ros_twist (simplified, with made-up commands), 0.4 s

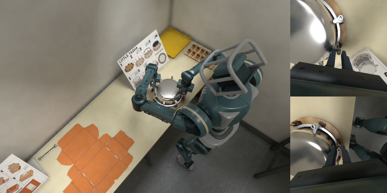R 302 -19 103, 0 0 -100, -92 -40 0, 18. L 505 103 103, 0 0 -100, 73 68 0, 18. Base. Camera -118 605 1381, 40 -27 -88, -65 -76 -6

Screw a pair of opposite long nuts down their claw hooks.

right_twist: {linear: {x: 0.000, y: 0.000, z: 0.000}, angular: {x: 0.00, y: 0.00, z: 1.60}}
right_gripper: {position: 0.018}
left_twist: {linear: {x: -0.001, y: 0.001, z: 0.001}, angular: {x: 0.00, y: -0.02, z: 1.60}}
left_gripper: {position: 0.018}
cmd_vel: {linear: {x: 0.000, y: 0.000}, angular: {z: 0.000}}
